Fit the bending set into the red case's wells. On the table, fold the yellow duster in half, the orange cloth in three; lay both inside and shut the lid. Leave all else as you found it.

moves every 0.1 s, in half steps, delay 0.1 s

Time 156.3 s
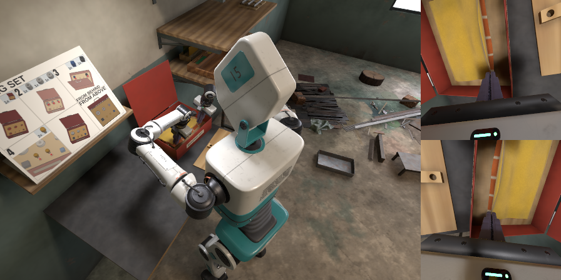C547 R487741512478596516422473557002e577672496 L456741469478596516578527443003e439655393

hold
hold
hold
hold
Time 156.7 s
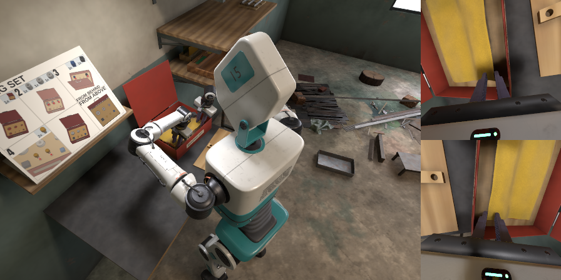C547 R488741512478596516422473557022e577672496 L456741469479596516578527443022e439655393

R500498500 L501496498
R503482497497500497500 L505482497497500497500
R508466494495500496500 L507466495495500496500
R509454492497500495500 L507454495497500495500
R509446495497500495500 L509448492497500495500
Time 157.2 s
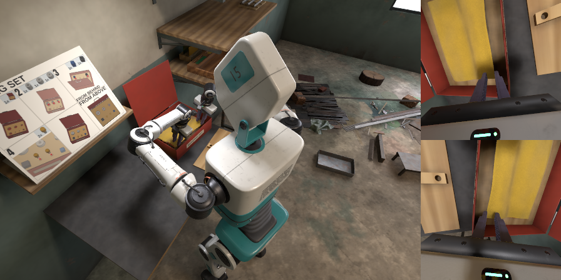C547 R489737511480597514422476557022e577669497 L457736468480597514578524443022e438652392

R507434495 L508436491497500495500
R501422498498500499540 L504430485497500497528
R482414503506500508540 L491442464498500499500
R460414511514500517540 L479462441498500499500
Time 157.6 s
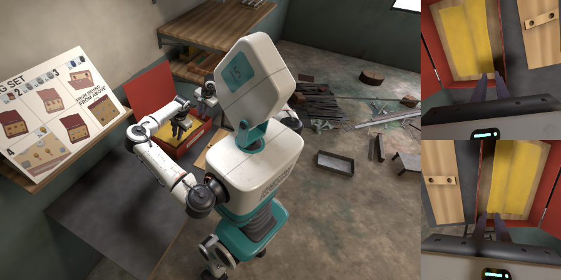C547 R490723510482598513421478557022e577664497 L459724466483598512579521442022e438647390

R445420517518500525540 L470480426
R438424519520500529529 L466492418
R437424521520500529500 L466498415
R435424522521500528500 L464498414
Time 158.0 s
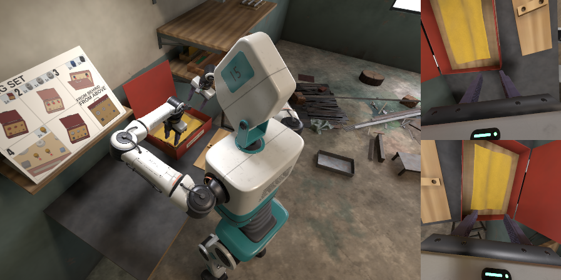C547 R479705514466591525427458553085e576659497 L453718451484598512579520442050e429643376

R434424526521500528500 L464496414
R435426529520500526500 L464496414e473496413
R438432535515500523500 L469496418e480496417
R440438539513500519500 L472496423e485502420
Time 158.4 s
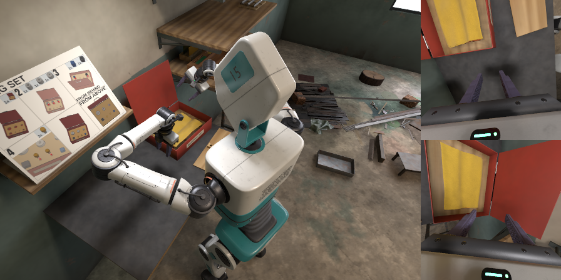C547 R463687520447575538439434544085e570655496 L444717429484598513579521442050e420643353

R440440541511500514500 L473496426e489506421
R440442544511500515500 L473496426
R442442543510500516500 L476496426
R443442541510500516500 L476494429
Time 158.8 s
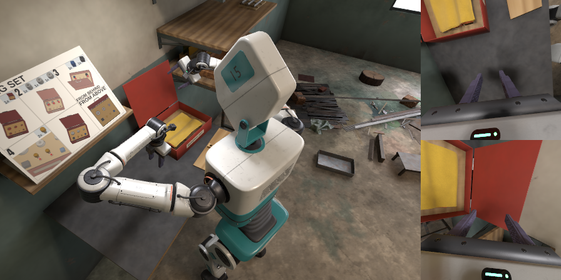C547 R451675528440567544446426539085e563653494 L439716415484598513579520442050e418644339

R455454533510500513500 L480496442
R468468523508500509500 L487498459
R483482514 L492498478
L496498492
